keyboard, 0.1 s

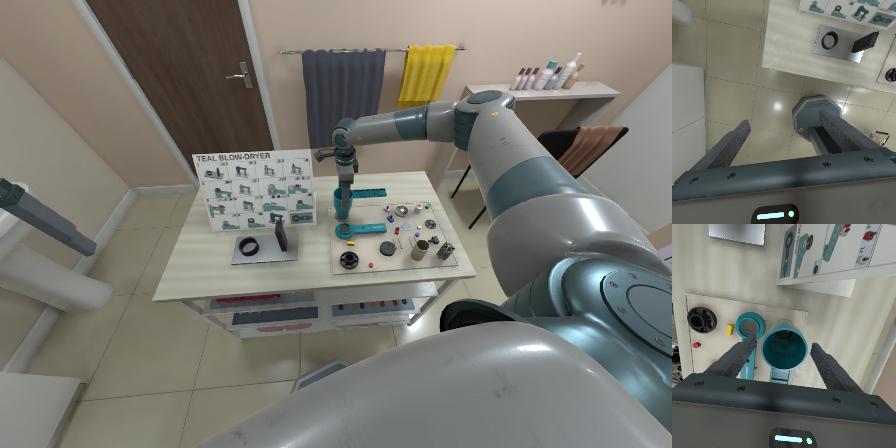R 29 615 613, 0 100 0, -9 0 100, 102. L -465 307 164, 0 100 0, 91 0 41, 128. Base. Head -24 52. Camera 1581, 0 79 61, 100 0 0

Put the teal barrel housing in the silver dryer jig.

-
